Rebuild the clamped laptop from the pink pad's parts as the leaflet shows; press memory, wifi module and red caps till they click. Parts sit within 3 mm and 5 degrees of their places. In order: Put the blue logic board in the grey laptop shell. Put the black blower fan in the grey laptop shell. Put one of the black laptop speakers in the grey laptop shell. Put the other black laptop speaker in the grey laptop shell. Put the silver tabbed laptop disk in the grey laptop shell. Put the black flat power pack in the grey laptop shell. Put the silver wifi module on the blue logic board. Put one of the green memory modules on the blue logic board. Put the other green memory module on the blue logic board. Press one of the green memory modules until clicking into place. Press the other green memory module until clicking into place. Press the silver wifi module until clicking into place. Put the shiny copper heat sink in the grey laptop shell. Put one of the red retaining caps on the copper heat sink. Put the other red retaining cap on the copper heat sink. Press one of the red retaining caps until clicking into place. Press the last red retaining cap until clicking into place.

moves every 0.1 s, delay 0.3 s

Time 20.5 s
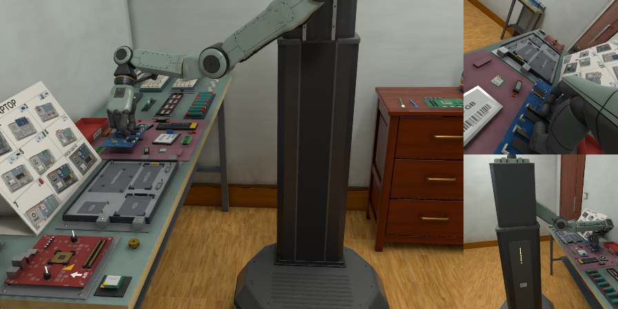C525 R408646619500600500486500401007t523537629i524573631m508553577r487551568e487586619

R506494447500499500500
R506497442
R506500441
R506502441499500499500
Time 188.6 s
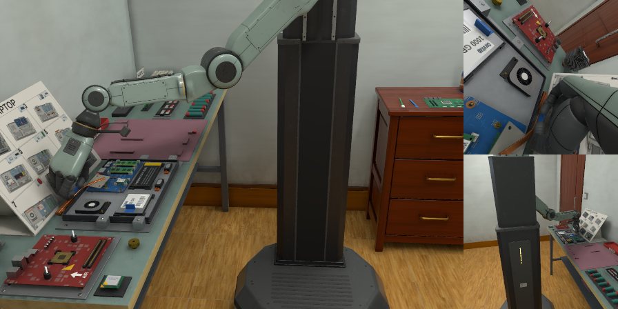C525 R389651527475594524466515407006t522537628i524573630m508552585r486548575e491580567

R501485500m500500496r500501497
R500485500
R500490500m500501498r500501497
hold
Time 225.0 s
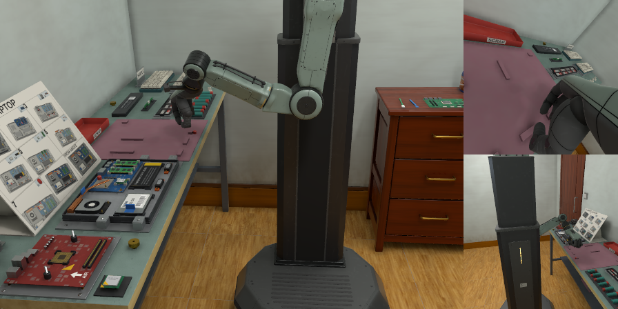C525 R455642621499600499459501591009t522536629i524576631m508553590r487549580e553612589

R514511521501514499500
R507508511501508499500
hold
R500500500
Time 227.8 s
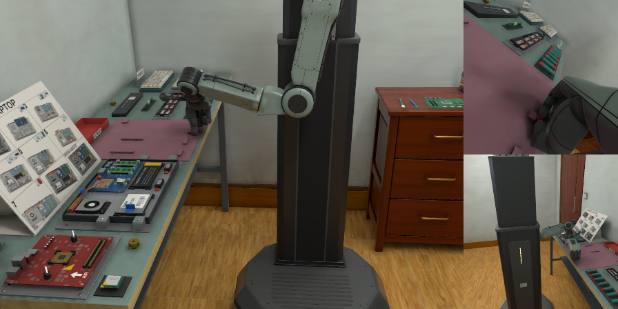C525 R464656640501600501512499599000t522540629i525567632m508553590r487549580e548612591

R500498500t501506498i501495498m500500496r500500496
R500495500m500500496r500500497
R500491500i501494498m500500496r500500497
R500487500t501506498m500500496r500501497
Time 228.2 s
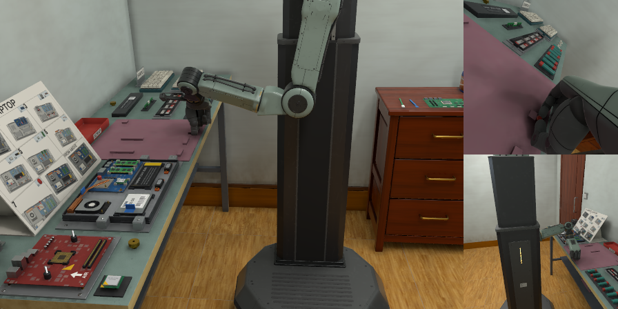C525 R464656640501600501512499599000t522541628i525566630m508552586r487549576e548612591

R500485500m500500496r500501497
R500485500t501507497m500500496r500501497
R500490500i501493496r500501497
Rm500501498
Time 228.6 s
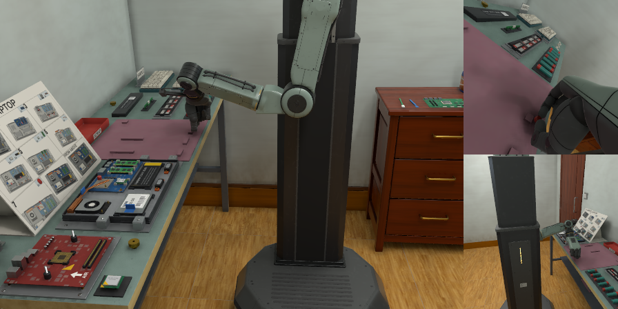C525 R464652640500600501512499599000t522542628i525566631m508552580r487549572e548612591

Rr500501498
Rm500501499r500501499
R499499498500499500500m500501499
R495493490500495500500t501508497
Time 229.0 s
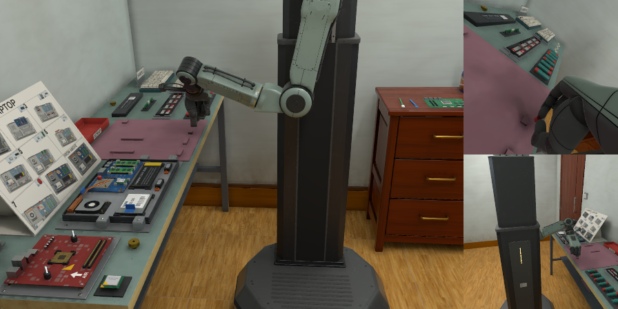C525 R464649640500600501512499599000t522542628i525566631m508553577r487550568e547611591

R489487480500490499500
R483486469500484499500t502508497
R479489460500480498500
R476492452500476498500
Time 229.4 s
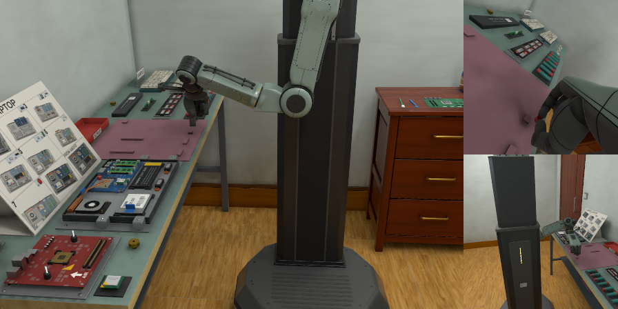C525 R463646637501600501507499600000t522542628i525566631m508554576r487551568e547612591

R473493448500474498500
R472495447500473498500
R472497446499472498500
R472498446500472499500
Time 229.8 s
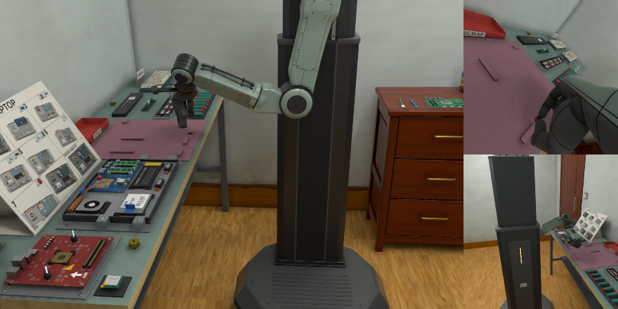C525 R453642618503600502474499597000t522542629i525566631m508554576r487551568e545611589

R472498446500473499500
R472499446500472499500
R472500445500472499500
R472501445501472499500
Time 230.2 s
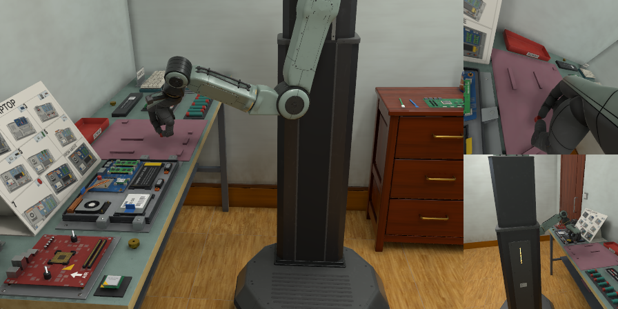C525 R440640595505600506437499578000t522542629i525566631m508554576r487551568e541610585

R472501446501472500500
R472502446501473500500
R473504446501473500500
R474505448500474500500
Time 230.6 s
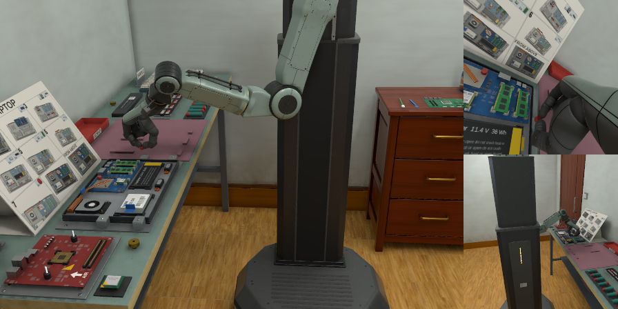C525 R427640572505599510411500545000t522542629i525566631m508554576r487551568e534608580

R475506452500475500500
R479507459500478501500
R483508467500483501500
R489511478500489501500
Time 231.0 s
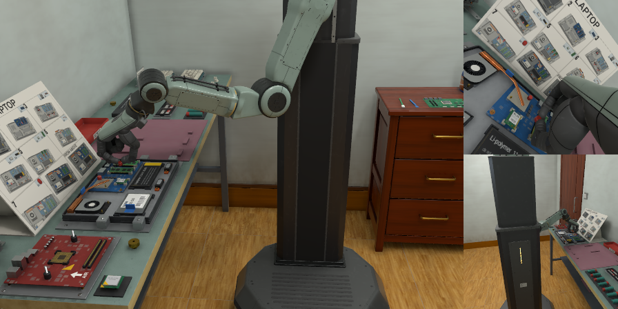C525 R415642549501599514400500507000t522542629i525566631m508554576r487551568e525604574

R493512488499493501500
R497509496499497500500
hold
R500500500
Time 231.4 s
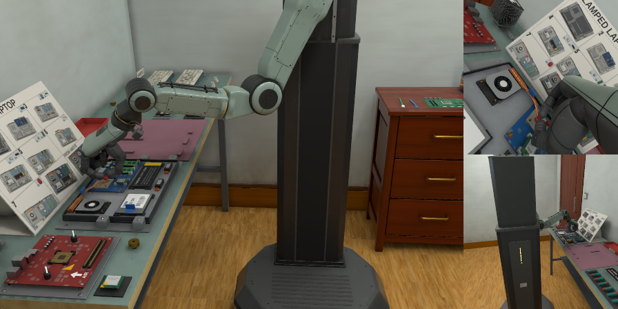C525 R409645537498599516401500486000t522542629i525566631m508554576r487551568e518600569

hold
R500500500499500500500
R500501502493500499500
R500501503487500498500
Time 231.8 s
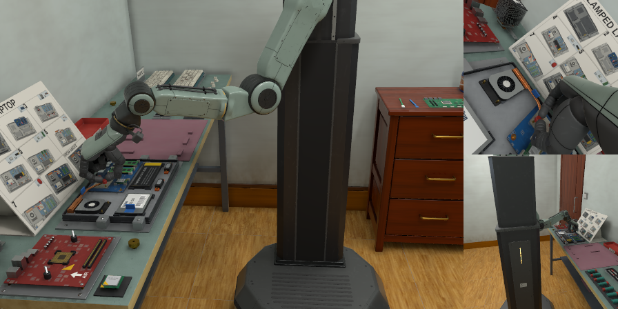C525 R408648535498599515401500483000t522542629i525566631m508554576r487551568e517600569

R500501502490500498500
R500502501
R500502500
R500503499
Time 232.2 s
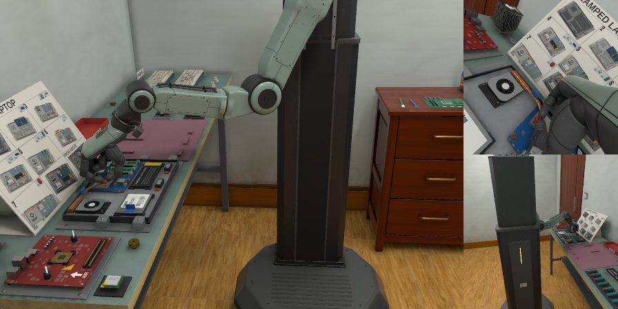C525 R408648535499600505401500483000t522542629i525566631m508554576r487551568e518601572

R500503500
R500502500
R501502500
R500502500
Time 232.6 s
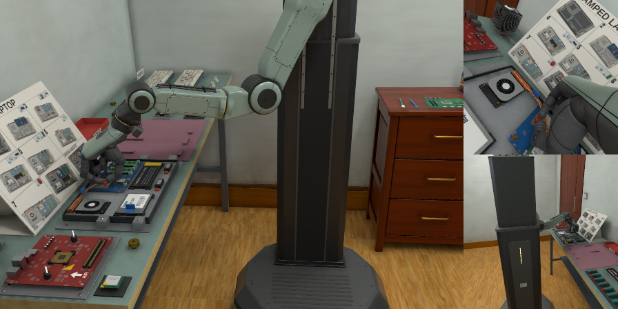C525 R408649535500600502401500483000t522542629i525566631m508554576r487551568e518601572

R500502500
hold
hold
hold
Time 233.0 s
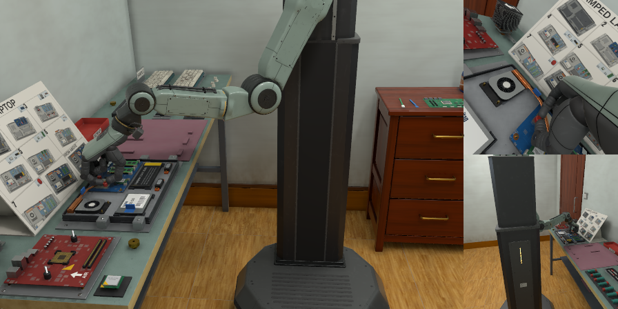C525 R408650535500600502401500483000t522542629i525566631m508554576r487551568e518601572

Rt501504498i501496498
R500501500t500499500i500499500
Ri500501500
hold
Rt500499500i500501500
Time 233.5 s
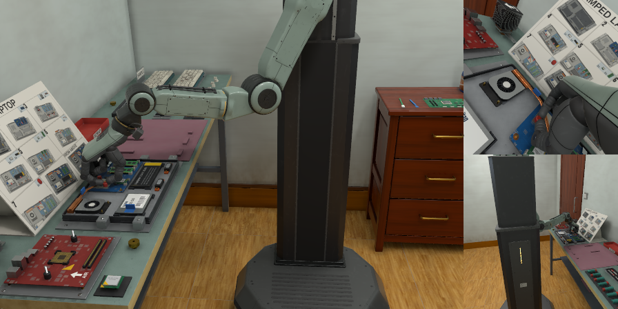C525 R408650535500600502401500483000t522542629i525566631m508554576r487551568e518601572

Ri500501500
Rt500495499i499505499m500500501r500500501
R500498500t501495500i499508499m500499506r500498506
R500492500t500497500m500499507r500499506
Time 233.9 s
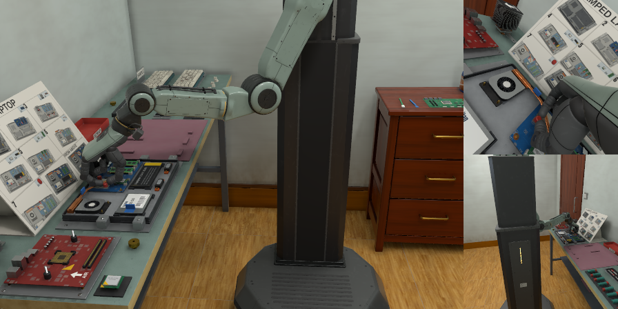C525 R408651535500600502401500483001t522540629i525567632m508554576r487551568e518601572

R501484500t500500501i500503500m500500507r500499507
R506477499t500502500m500500507r500499506
R512473499m499499506r500499505
R522477498499500500500r500499503
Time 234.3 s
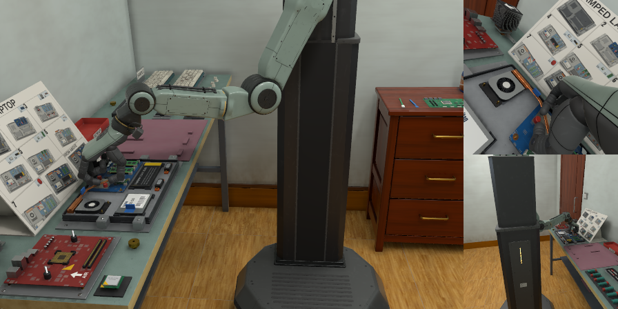C525 R408649535500600502401500483009t522536629i524575631m508553581r487550573e518601572

R530484498m500500502
R529494498499500499500
R523501497
R512504498
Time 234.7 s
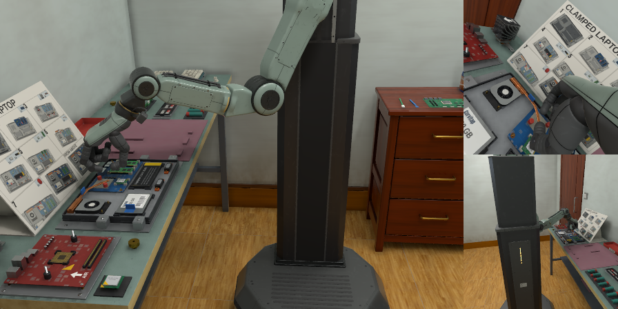C525 R413639535499600501401499483007t522537629i524575631m508552589r487549579e521603573

R503502500
hold
hold
R501500500
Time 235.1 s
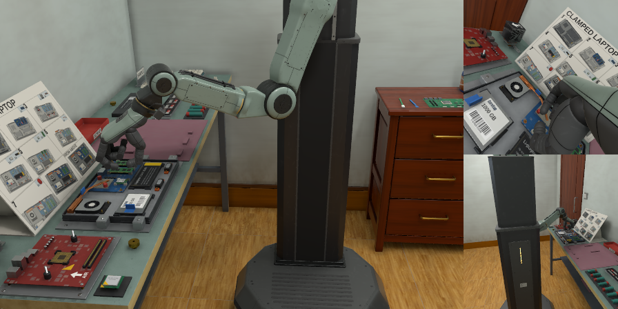C525 R423638534499600500401499483007t522538629i524575631m508553589r487548579e529606574

Rt515507503i499510504m499500506r500500502
Rt541526499i499544511m498513538r500499519
Rt553546486i502572502m497564560r496530556
Rt540559469i509575481m498616531r492592554
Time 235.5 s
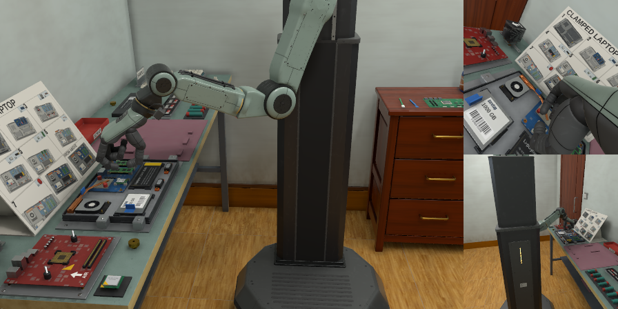C525 R423638534500600500401500483007t522538629i524575631m508553589r487548579e528606574

Rt508560461i510548475m500611488r492615516
Rt491541471i508520484r495589476
Rt488519487m501513490r500528484
Rt493502501i497488512m500490509r500505496
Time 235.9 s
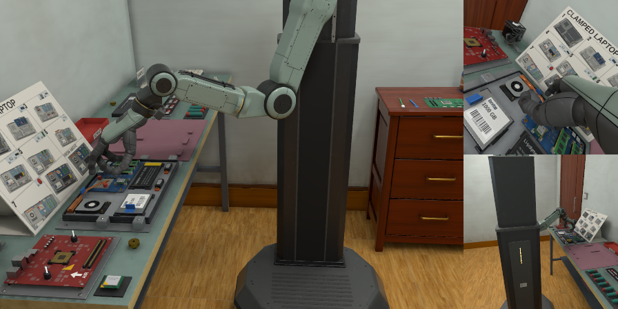C525 R423638534500600500401500483033t581582617i526650634m505621652r482584641e529606574

Rt496484512i490454531m499442525r501476515
Rt488466516i489417533m500393500r504416514
R500500500t475453509i495410515m502398459r508389472
Rt464450496i499442501m503442444r507420440
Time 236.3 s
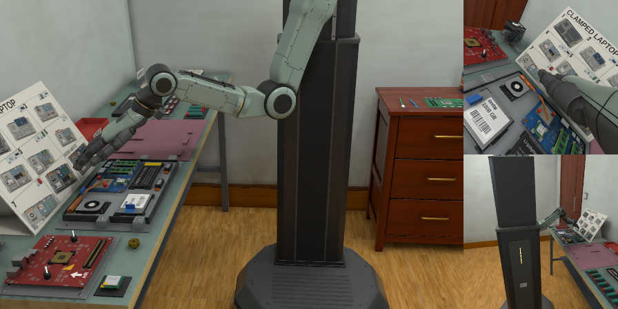C525 R423638534500600500401500483030t572622590i533667621m506675630r478666624e529606574

Rt472464493i501475496m502484466r504472448
Rt484481494i500494499m501496489
Rt493495496i500499500m500499494r500500494
R498499500t497498498i501495499
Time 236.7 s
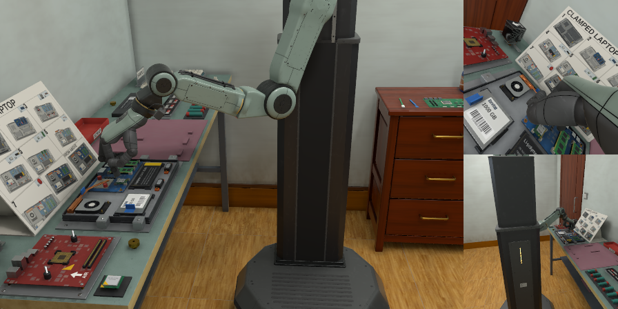C525 R423638534500600500401500483000t551581605i522575653m507560614r485559617e529606574

R491497501i501494498
R482495502
R474501502
R471509503499500500500i500499500
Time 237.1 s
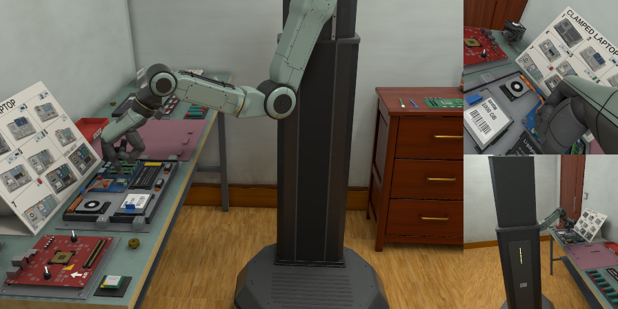C525 R423638534500600500401500483000t528554597i523563651m508553591r486549580e528606574

R479514502i500498500
R489516501i500499500
R497515500
R500512500i500501500
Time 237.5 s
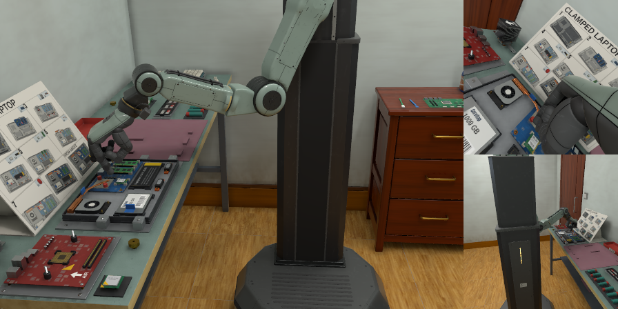C525 R413639535500600500401500483000t527553597i523558649m508553590r486549580e520602573

R500511500
R501513500
R502516500
R503519500
